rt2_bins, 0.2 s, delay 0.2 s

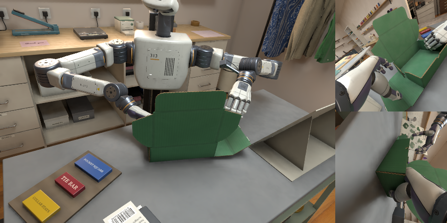R 565 -83 26, 71 8 -70, -4 100 8, 3, tips 6 40 122, 21 58 124, 4 59 124, -12 60 121, -27 61 109. L 525 206 127, 20 -27 -94, -88 38 -29, 80, tips 15 5 124, 21 -80 125, 4 -100 125, -12 -82 122, -27 -82 109. Base. Camera 1174 -130 562, -83 15 -54, 11 99 10

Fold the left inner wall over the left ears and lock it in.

0 128 128 128 128 128 128 255 128 128 128 128 128 128 128 128 128 128 128 128 128 128 128 130 136 124 131 115 111 108 128 126 128 128 128 128 128 134 128 128 128 128 128 128 128 128 128 128
